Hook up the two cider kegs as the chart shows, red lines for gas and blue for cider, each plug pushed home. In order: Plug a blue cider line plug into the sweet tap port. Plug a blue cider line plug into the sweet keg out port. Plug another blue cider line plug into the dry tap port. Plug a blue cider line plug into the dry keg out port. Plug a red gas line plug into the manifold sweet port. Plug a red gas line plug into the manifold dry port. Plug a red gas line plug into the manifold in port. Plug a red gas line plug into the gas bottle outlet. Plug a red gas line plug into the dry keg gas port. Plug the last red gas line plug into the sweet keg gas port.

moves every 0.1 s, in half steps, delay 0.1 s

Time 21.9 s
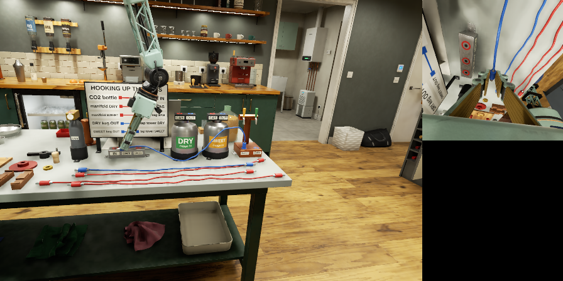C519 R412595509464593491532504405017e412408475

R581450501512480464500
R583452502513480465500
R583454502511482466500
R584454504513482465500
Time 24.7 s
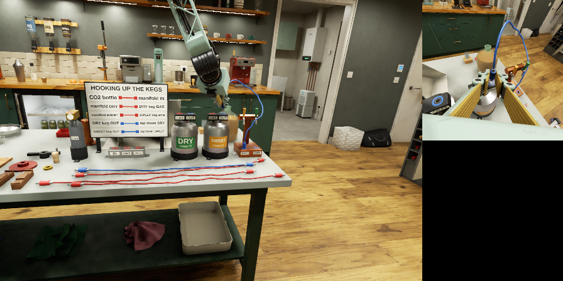C519 R518553549527558577594500467017e440407445

R500500500
hold
hold
hold
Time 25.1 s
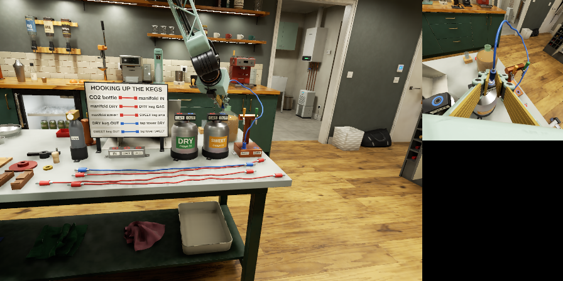C519 R518553549527558577594500467017e440407445

hold
hold
hold
hold
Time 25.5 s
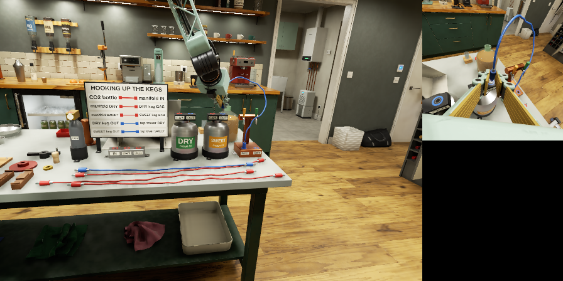C519 R518553549527558577594500467017e440407445

hold
R500500500502500499500
hold
R500502500502500499500
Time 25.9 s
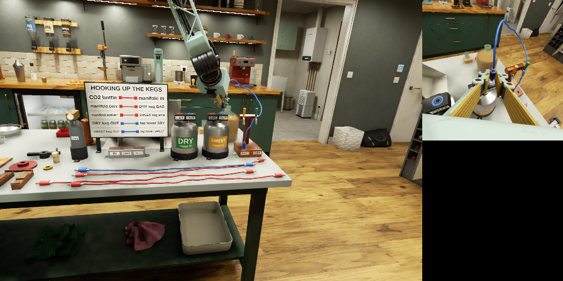C519 R518553549527557577594500467017e440407445

R498512501508500498500
R498520501513500495500
R501522502
R501516502
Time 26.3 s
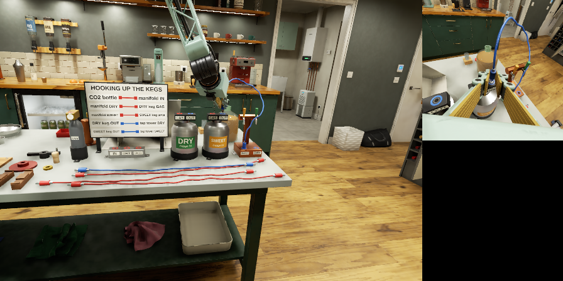C519 R517556550528553580594500467017e443412446

R500512500
R500510500
R500508500
R501506502
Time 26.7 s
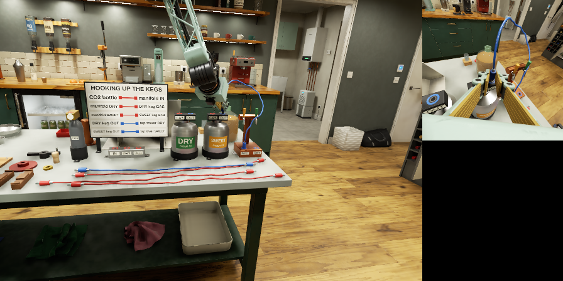C519 R517558550528552581594500467017e444413446

hold
hold
hold
R501510502
R501518502
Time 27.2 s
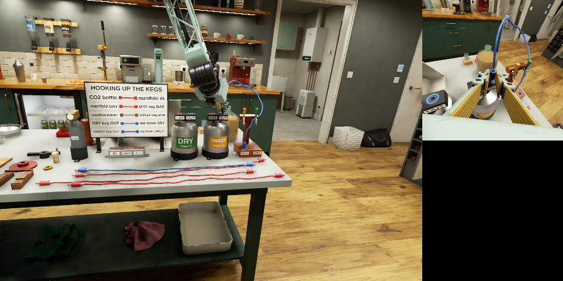C519 R517558550528552581594500467017e444413447

R501524502
R502522499
R502526499
R501528502
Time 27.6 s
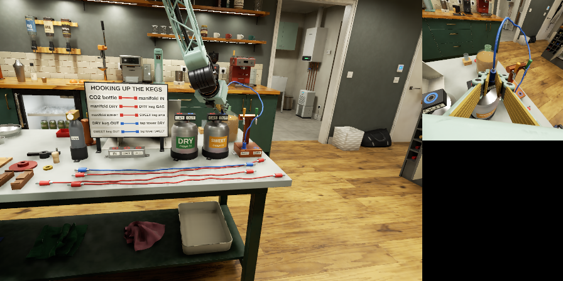C519 R517560550528550582594500467017e446416447

R501522502
hold
hold
R500512500
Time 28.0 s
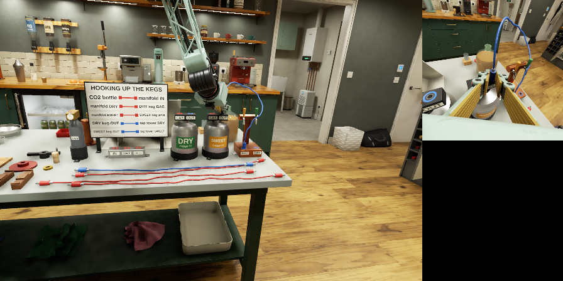C519 R517561550528550582595500467017e446416447

R500504500496500500513
R500502500
hold
hold
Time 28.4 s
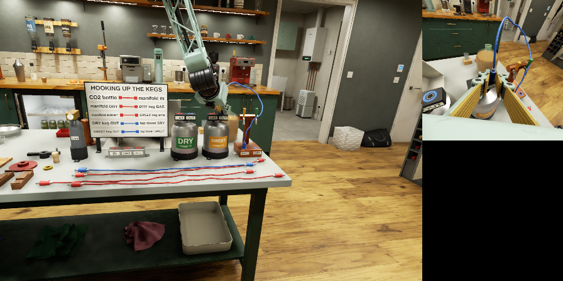C519 R517561549528551581595500467024e446416447

hold
hold
R498498496
R492484477
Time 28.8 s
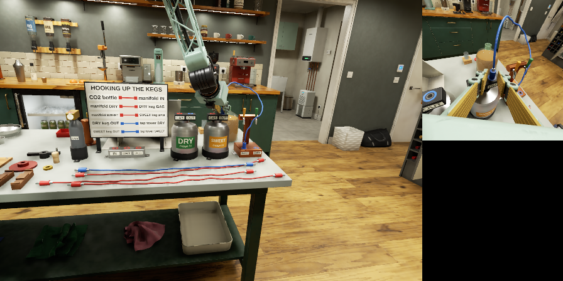C519 R517561549528551581595500467031e445415447

R488470457496498497500
R490468448488492491500
R495482453478484485500
R505496459474480482500
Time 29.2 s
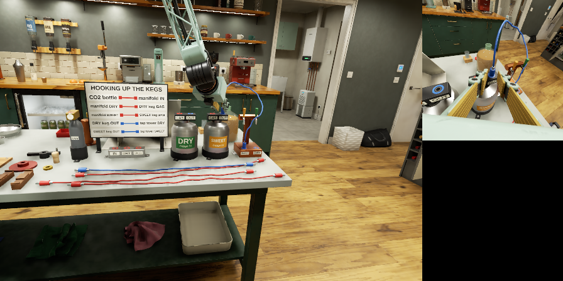C519 R515556541528554579595494470031e443407441

R510504460473478480500
R514514467473478480500
R515518473473480480500
R517520477472482479500
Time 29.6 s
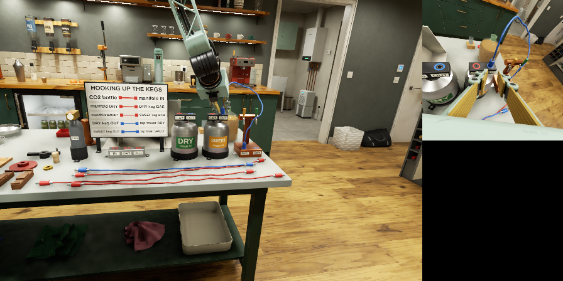C519 R517558534525564573596476488031e442404438

R516522480472482479500
R516524484472480479500
R516524484472480479500
R516524484474482478500
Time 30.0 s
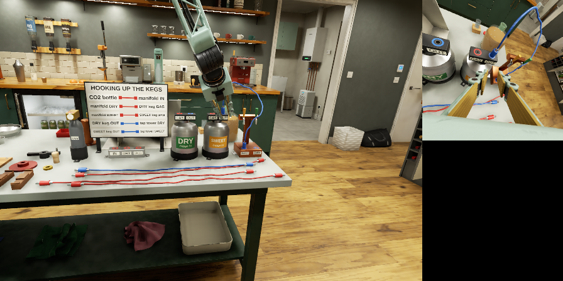C519 R521563530525573564592461508031e442405439

R515522485474482478500
R512522484472482479500
R513522486472482479500
R513522486472482479500
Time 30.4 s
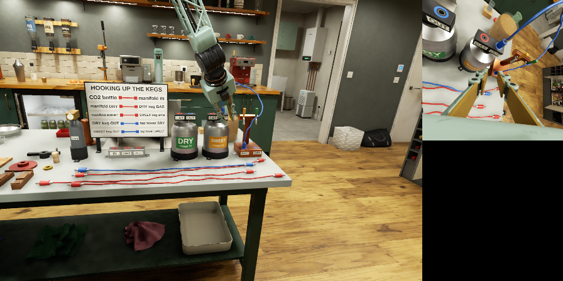C519 R524567526528579554582451529031e441406442

R513524486472480479500
R511522487472480479500
R511524487472480479500
R512524489472480479500
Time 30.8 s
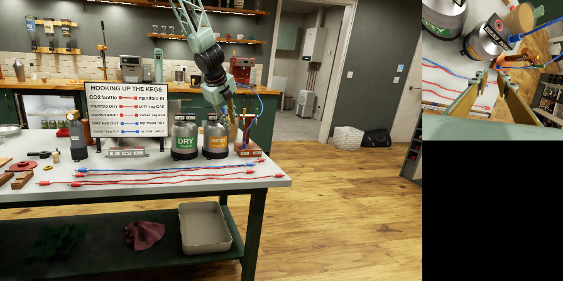C519 R526572523533584543569447550031e440408446

R512524489473480480500
R512524489475480480500
R509524488475480480500
R509526488474480478500
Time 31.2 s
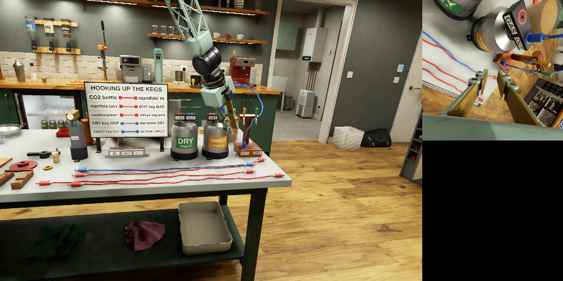C519 R529577521539586534552449569031e439411450

R509524488474480478500
R509526488474480478500
R509528488475480480500
R510528490475478480500
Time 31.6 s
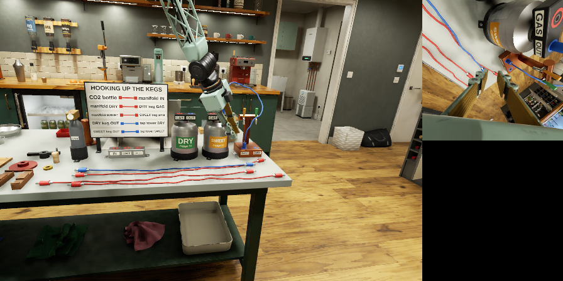C519 R531582518547584525533457584031e439415455

R510528490475478480500
R510530490474478478500
R511530491475478480500
R510532492475478480500
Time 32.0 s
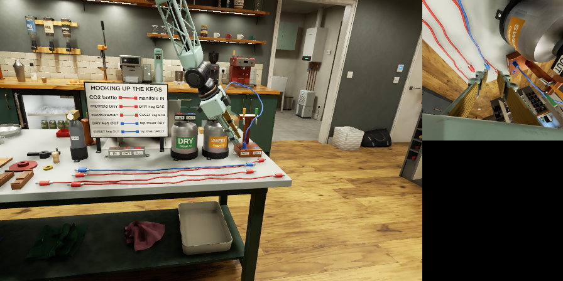C519 R534588516555581519512469594031e439420459

R510534492477478479500
R509536495477476479500
R509536495477476479500
R509540495478476480500
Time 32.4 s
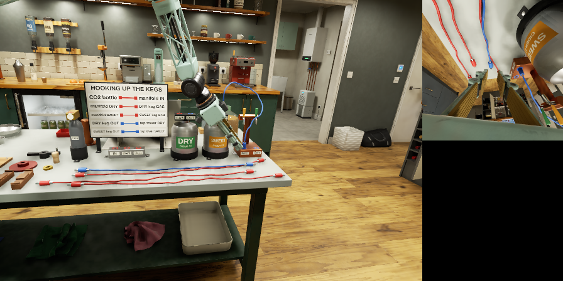C519 R536594515563576517492485599031e440428464

R509542500479478482500
R507538501486484487500
R505530502493492492500
R502516499
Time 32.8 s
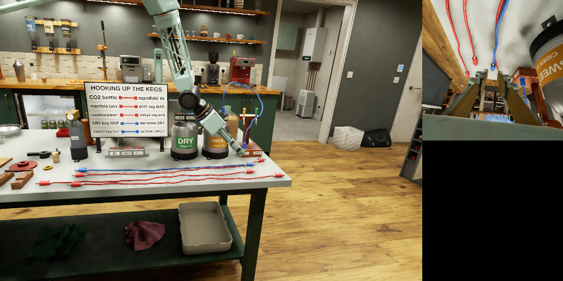C519 R538602515568571516477499597031e443436468

hold
R498500501
hold
hold
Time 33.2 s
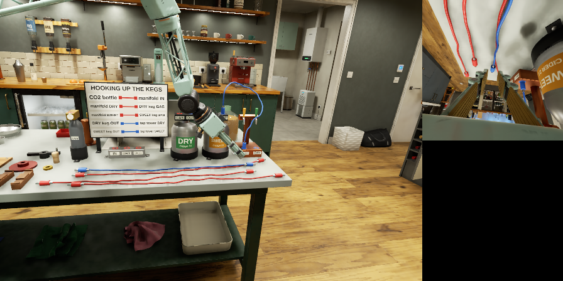C519 R538604515569571516477500597031e443437468

hold
hold
hold
R528526505500502500500
R552552512
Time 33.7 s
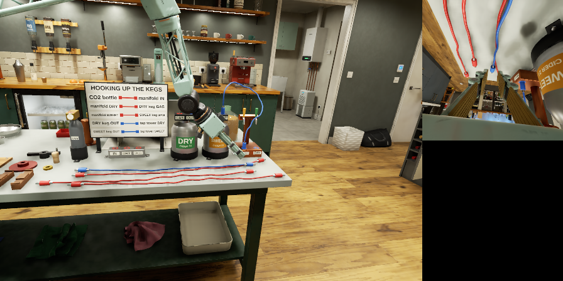C519 R538604515569571516477500597031e444439468

R558562514500502500500
R544542510
R528524505
R519520501
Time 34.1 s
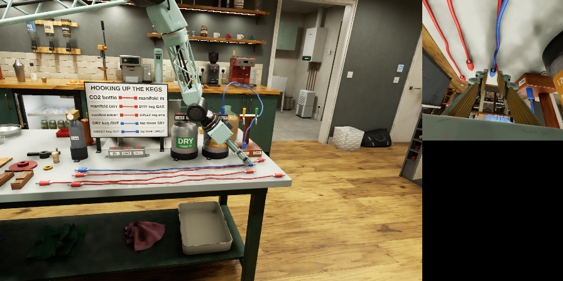C519 R548614518569571515479500598031e449451469

R510506501
hold
hold
R500500500500500500469
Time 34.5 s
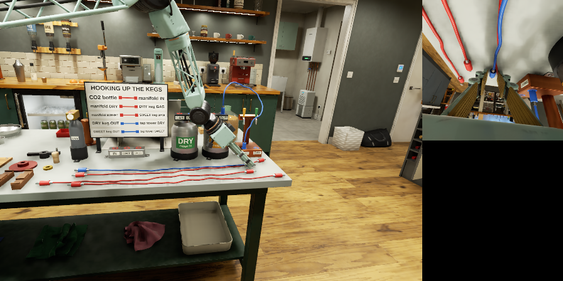C519 R550616518569571515479500598031e449452469

hold
hold
hold
hold
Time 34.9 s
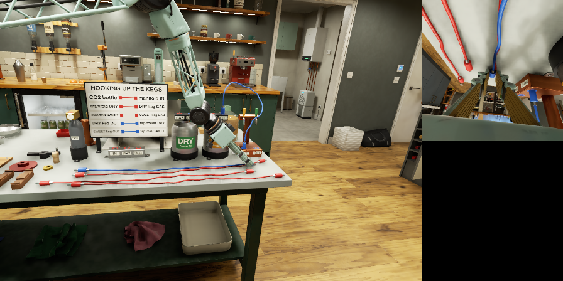C519 R550616518569571515479500598018e450452469

hold
hold
hold
R498490501
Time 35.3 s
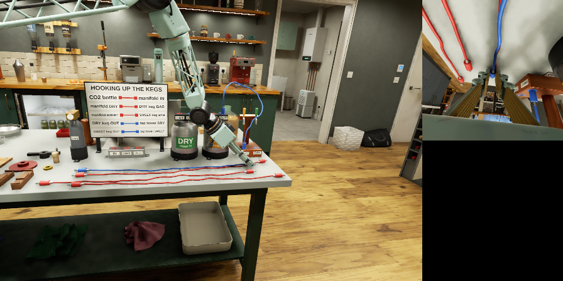C519 R550616518569571515479500598018e449452469

R498478501
R498458501507506505500
R501446502515512510500
R505448504522516515500
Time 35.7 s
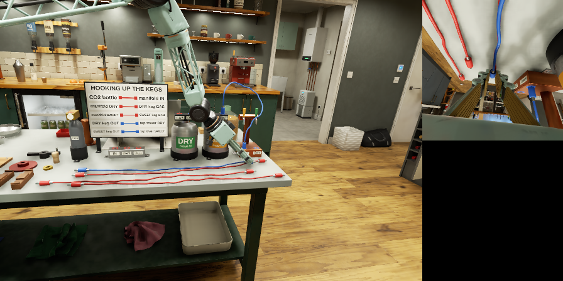C519 R550610518569571516481496598018e448445467

R506460506526518518500
R507470508528520521500
R508468510528520521500
R508470510528520521500
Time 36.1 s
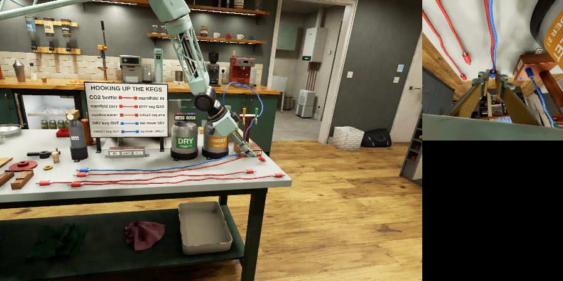C519 R551602519562576520497477597018e449438462

R508474510527520520500
R509474513527520520500
R512472514527520520500
R511474512526520522500
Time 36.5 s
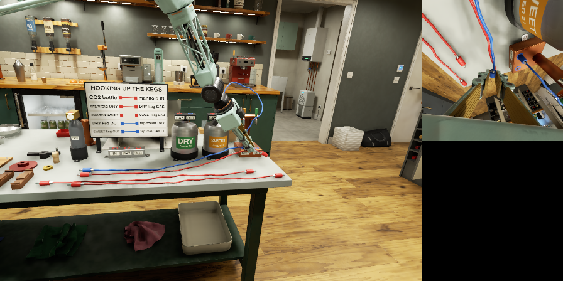C519 R552597522555580526516460590018e450434457

R510476515526518522500
R512478518526518522500
R515478519526520522500
R518478520526520522500
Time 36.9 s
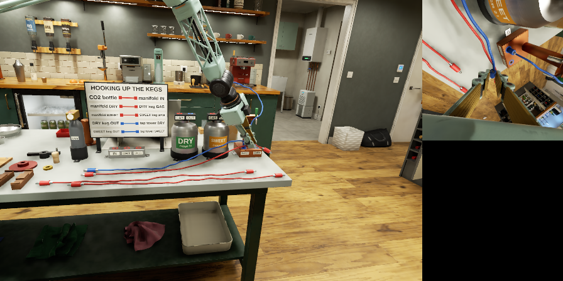C519 R554592524547582533535449579017e453432452

R516476521524520523500
R516478521524520523500
R515482519522520524500
R519482522522518524500
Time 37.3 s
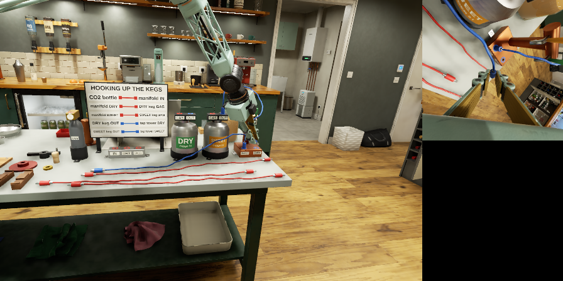C519 R556588527539583540555445563017e456433449

R517486523523518526500
R517488523523518526500
R518488524523518526500
R518490524523518526500
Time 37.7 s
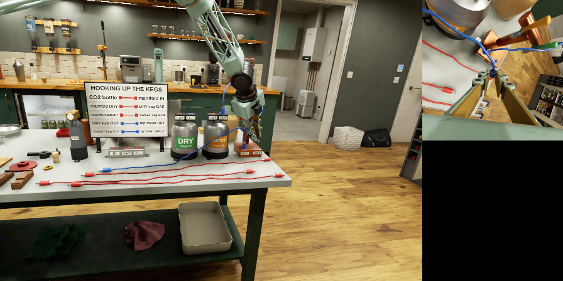C519 R560586532530583547572448546017e460438446

R519494526523518526500
R519502526522518527500
R519504526523518529500
R517508527523518529500
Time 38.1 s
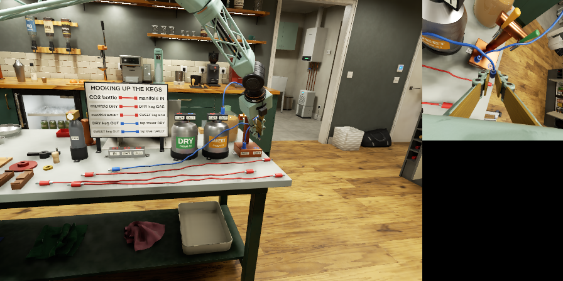C519 R563585537521581555587459528017e465446443

R518514529523516529500
R514522529521514530500
R512526525519514531500
R509530525520516532500
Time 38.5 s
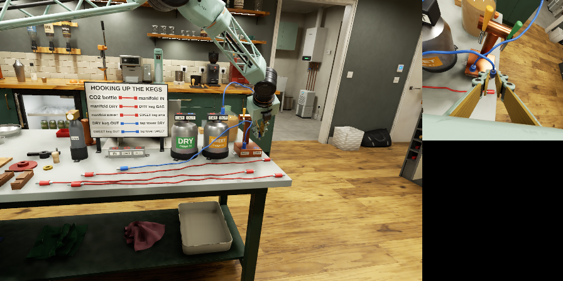C519 R566588542510577563596477513017e470460442

R505534525517514532500
R502540524514510526500
R499542523512508521500
R500530516509506511500
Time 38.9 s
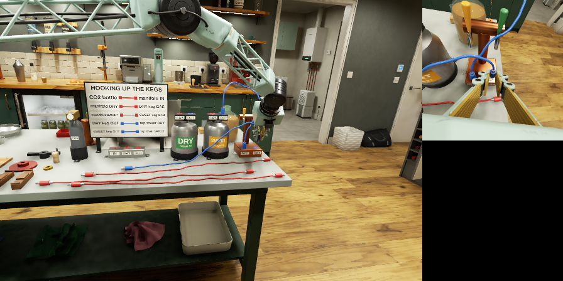C519 R567594547500573568600497503017e475479442

hold
hold
hold
R500502500
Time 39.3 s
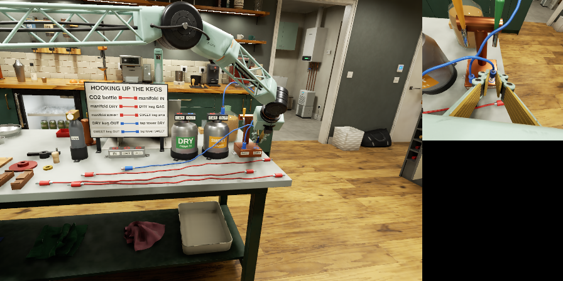C519 R567597549499571571600500501017e475481441

hold
hold
hold
hold
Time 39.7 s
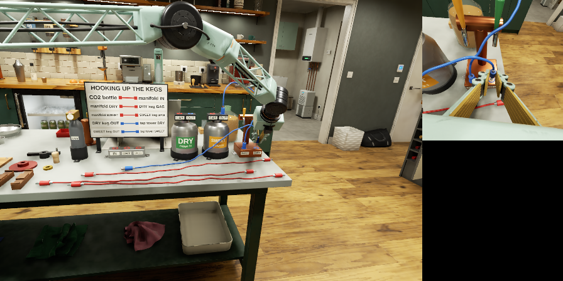C519 R567597549499571571600500501017e475481441

R500508500498500501500
R500516500494500501500
R500522500
R498518501
R498514501
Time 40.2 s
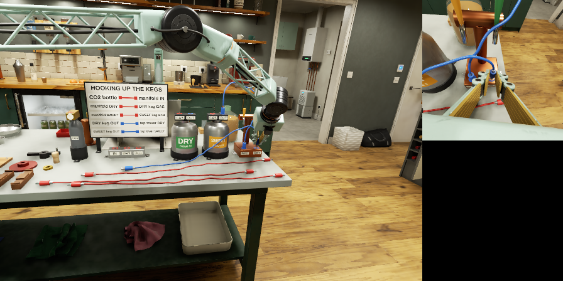C519 R567600548499573568600501501017e475484442

R498510501
R500506500
hold
hold
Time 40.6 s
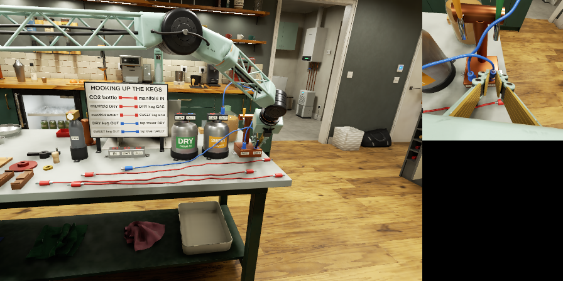C519 R567602549499572569600500501017e475485442

R500508500
R500516500
R500522500
R500524500
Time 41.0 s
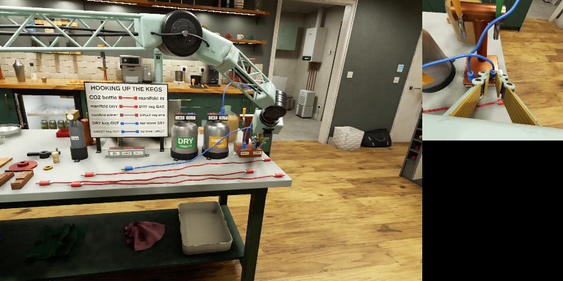C519 R567603549499573569600500501017e475487442

R499524498
R499528498
hold
hold
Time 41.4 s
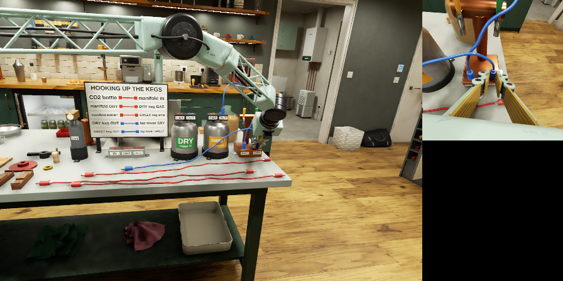C519 R567605549499572570600500501017e475489442

R499518498
hold
hold
R499508498
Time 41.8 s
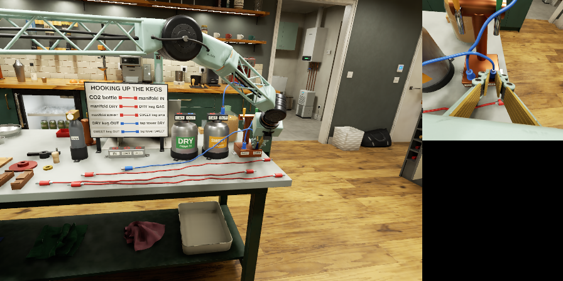C519 R567605549499572570600500501017e475489442

R500502500497500499513
R500500500
R500500500497500499500
hold
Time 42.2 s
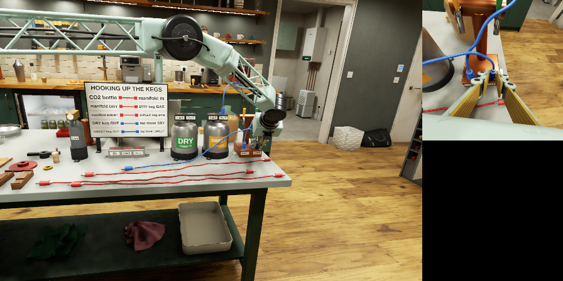C519 R567605549499572569600500501031e475488442

R499498498
R499492494
R498480483500502500500
R490460465501506502500
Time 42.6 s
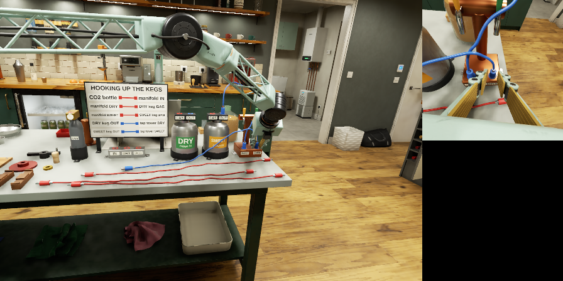C519 R567604548499573569600500501031e475485442

R476442449501512506500
R462440443500520509500
R448448447500524512500
R434454447497526511500
